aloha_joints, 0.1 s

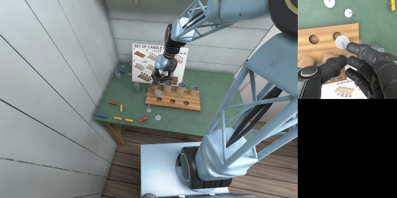R joints 0 4 7 125 11 47 -69, 539 105 210, 7 16 -99, 34 92 17, 0, tips 0 -12 176, 30 7 177, 0 10 179, -30 7 177. Torso joints 451. Base. Camera 12 200 746, 58 -3 -82, -5 -100 0
[-0.006, 0.073, 0.130, 2.178, 0.193, 0.813, -1.210, 0.00, 0.000, -0.012, 0.176, 0.030, 0.007, 0.177, 0.000, 0.010, 0.179, -0.030, 0.007, 0.177, 0.451, 0.000, 0.000, 0.000]

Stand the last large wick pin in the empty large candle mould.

[0.067, 0.069, 0.076, 2.129, 0.189, 0.892, -1.322, 0.00, 0.000, -0.007, 0.174, 0.030, 0.007, 0.178, 0.000, 0.003, 0.176, -0.030, 0.007, 0.177, 0.451, 0.000, 0.000, 0.000]
